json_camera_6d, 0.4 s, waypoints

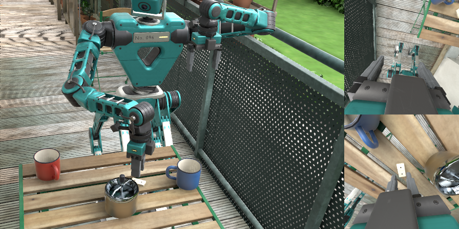R -111 178 1201, -10 87 49, -26 45 -85, 27. L 111 -177 1365, -9 87 49, -92 11 -37, 94. Camera 1506, 9 -87 -49
{"right": {"position": [-0.111, 0.178, 1.201], "rotation": [0.962, 0.208, -0.177, -0.256, 0.454, -0.853], "gripper": 0.027}, "left": {"position": [0.111, -0.177, 1.365], "rotation": [0.370, 0.485, -0.792, -0.924, 0.107, -0.367], "gripper": 0.094}}

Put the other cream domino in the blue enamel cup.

{"right": {"position": [-0.107, 0.185, 1.204], "rotation": [0.960, 0.209, -0.189, -0.266, 0.452, -0.852], "gripper": 0.027}, "left": {"position": [0.110, -0.177, 1.365], "rotation": [0.371, 0.485, -0.792, -0.924, 0.106, -0.367], "gripper": 0.094}}
